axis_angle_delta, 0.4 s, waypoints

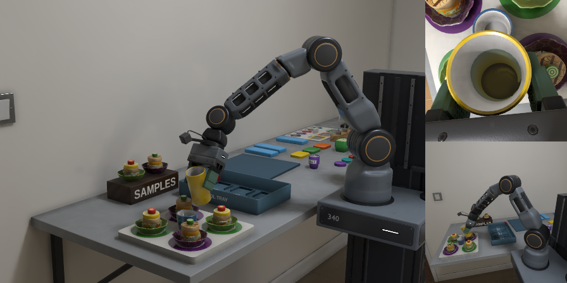R 472 -319 136, 52 0 -85, -1 -100 0, 55. Base. Camera 1643 626 609, -77 -59 -23, -61 79 1

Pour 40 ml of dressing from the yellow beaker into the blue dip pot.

position: 0.0 0.1 -0.1; rotation: -0.18 0.98 -0.02 1.4; gripper: 4.7
base: 0.0 0.0 0.0
